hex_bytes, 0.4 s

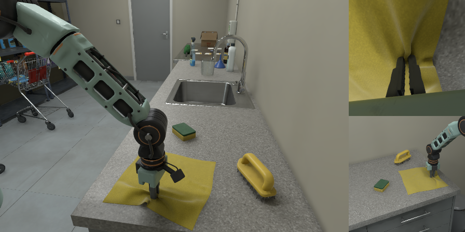R -53 474 449, 0 100 0, -34 0 -94, 7. Camera 464, 0 43 90, 100 0 0

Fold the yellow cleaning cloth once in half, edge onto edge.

8036BA6088008007ECEC0
